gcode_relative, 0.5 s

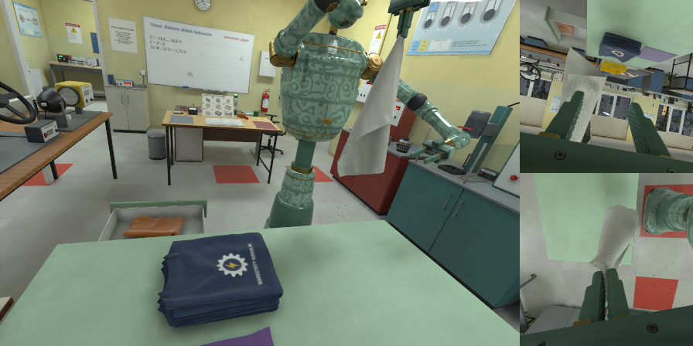R 378 55 1620, 17 0 -98, -96 -23 -17, 5. L 423 316 1192, 7 -92 -40, 100 7 0, 55. Base. Camera 1132 -633 1459, -86 29 -41, 26 96 13

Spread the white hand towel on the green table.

T1 G91 G1 X-6.1 Y-2.7 Z0.7 A2.0 B0.4 C-12.4 S6.9
T2 G91 G1 X-5.6 Y-13.7 Z-4.8 A-3.9 B0.1 C1.8 S54.9
